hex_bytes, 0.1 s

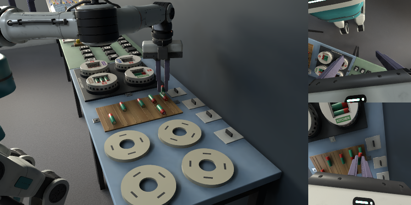R 21 433 843, 0 100 0, 100 0 1, 13. L -525 198 1094, 0 100 0, -81 0 59, 128. Base. Camera 483, -1 51 86, 100 2 0

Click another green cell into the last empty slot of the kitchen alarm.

8867A17E17FD7FB8EFFFF800800800800800800000800800800
